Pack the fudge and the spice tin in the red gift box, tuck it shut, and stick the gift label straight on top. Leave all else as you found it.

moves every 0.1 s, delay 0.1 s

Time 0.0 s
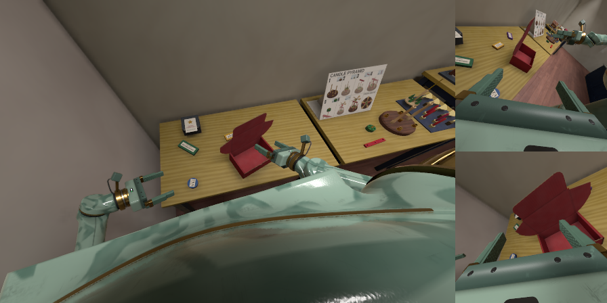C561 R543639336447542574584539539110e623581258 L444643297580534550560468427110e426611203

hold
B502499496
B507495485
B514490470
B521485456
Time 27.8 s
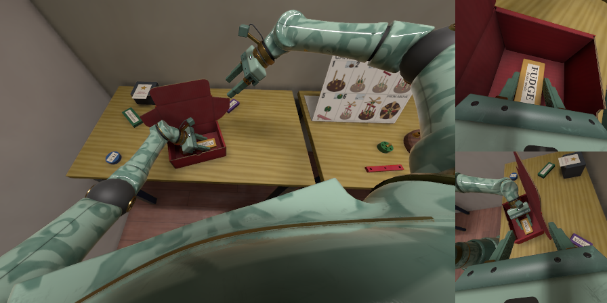C561 R502590363431572495493500600070e597540321 L478656349568570520528500404050e435592270

L500500500
hold
hold
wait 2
R511499496 L500494500
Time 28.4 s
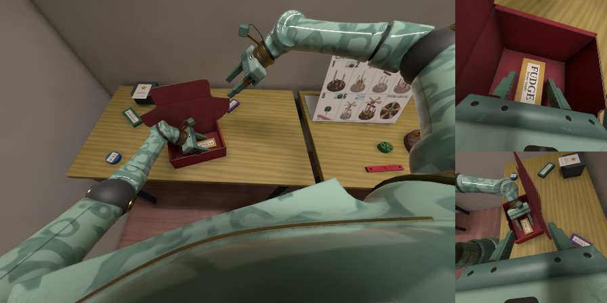C561 R502590362431572495493500600070e597540321 L478657348568571520528500404062e435592270

R522499493 L500487499e497505494
R527500492 L501477498
R525500493501499500500 L501468498
R514500495508492500500 L500459499
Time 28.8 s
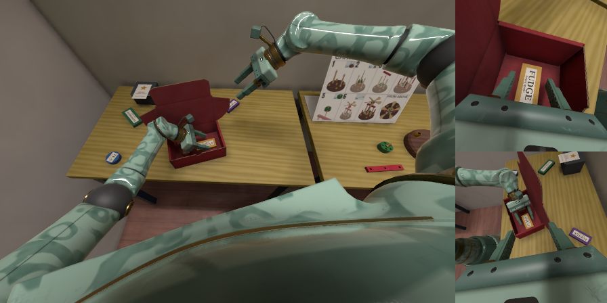C561 R511590360430572495493500600070e603540317 L478650349567571520529500404062e433594267

R504500498516483501500 L498455497
R500500499525473502500 L489459490
R500500499533466502500 L480466482500500499508e474504485
R500499499536463502500 L471472474e470505478
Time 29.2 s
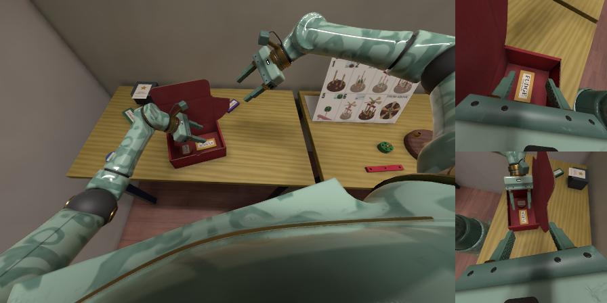C561 R514590359430572495464471589070e606542314 L474632346567571521529501404062e424594264

R500499499537462502500 L465476469499501499500e466503474
R500500500537462503500 L462478468e465500473
R500500500537462503500 L462479468e467497472
R500500500537462502500 L462479468e467495471
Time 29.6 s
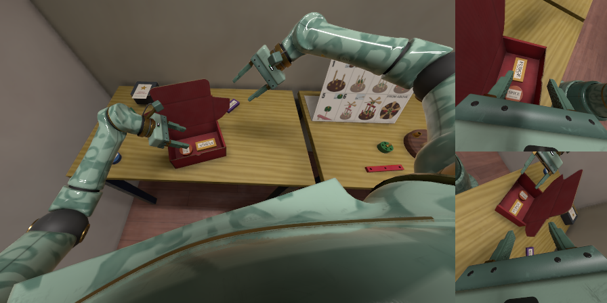C561 R514590359431572495430435529070e606546314 L459621333567571521529500404070e410596253

R500500499537462502500 L462479468e468493471
R500500499537462503500 L461479468e470490471
R500499500537463503500 L462479469e472488471
R500499500537462502500 L466481471e476487473
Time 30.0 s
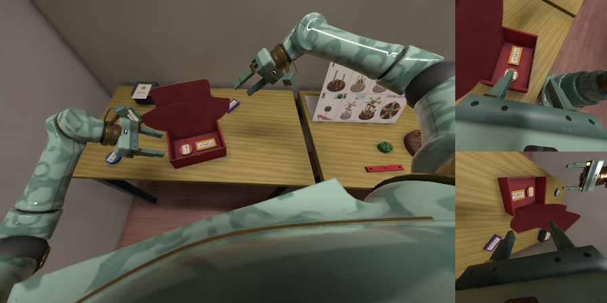C561 R514590359430572495439437451070e606550314 L443612319568571521529500404070e396593240

R500500499536463502500 L472484476e481488478
R500500499537463503500 L479488483500501500500e486491485
R500500500537462503500 L488493490e492494491
R501500500537462502500 L495496495
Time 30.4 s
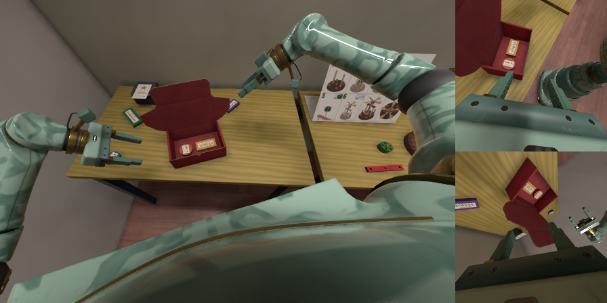C561 R514589359430572495484478404070e606554313 L432606310568571521529500404070e388588230

R501500500537462502500
R500500499536463502500
R500499500537463503500
R500499500537462503500
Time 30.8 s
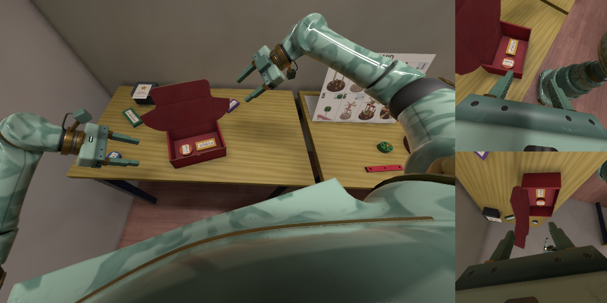C561 R514590359431572495539532414070e604558313 L431606309568571520528500404070e387587229

R500500499537462502500e498506499
R500500499537463502500
R500499500537462503500
R500500500537462503500
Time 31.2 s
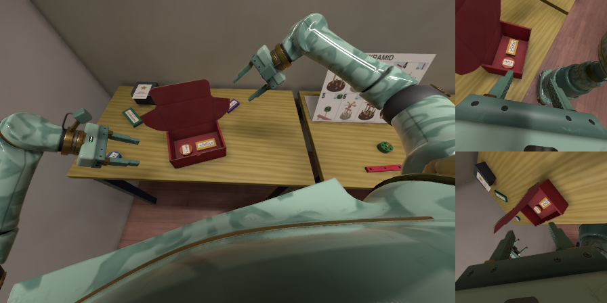C561 R514590359431572495571567477070e603561312 L431606310568571520528500404070e387587229

R500500500535464502500
R500500499529470502500
R500500500521479501500
R500502500513488500500
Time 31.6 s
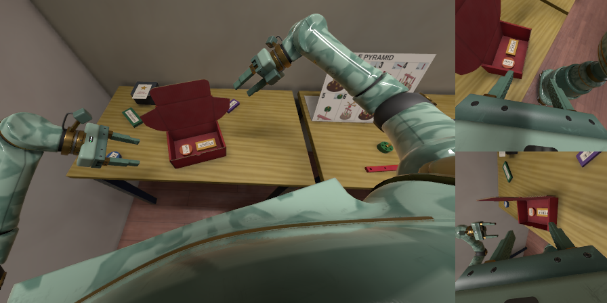C561 R514590359431572495563564543070e601566311 L431606310568571520528500404070e387587229

R498504501508496499500
R496509503509499498500
R495513504512498497500
R495516505515497495500
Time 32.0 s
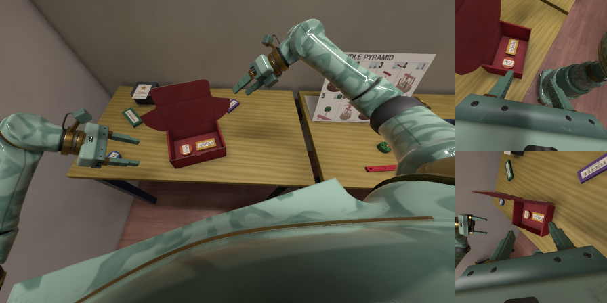C561 R512593361433574501561554558070e600568311 L431606310568571520528500404070e387587229

R494518506518497495500
R493519506518497495500
R493518506518498495500
R493518507519498495500
